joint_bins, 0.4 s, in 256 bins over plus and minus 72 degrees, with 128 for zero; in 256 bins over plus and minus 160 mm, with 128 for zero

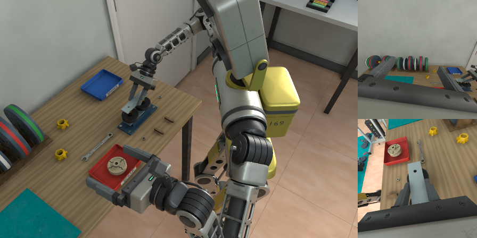R joints 24 80 -47 117 -86 32 -32, 414 -244 117, 43 58 -69, 80 -60 0, 37. L joints 24 51 38 130 -90 76 -11, 393 306 500, 84 -53 -7, -53 -81 -24, 110. Torso joints 445. Base. Camera 257 646 1069, -2 -63 -77, -100 4 0

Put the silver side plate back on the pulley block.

128 127 128 127 128 128 128 63 128 128 128 128 128 128 128 255 128 128 128 128
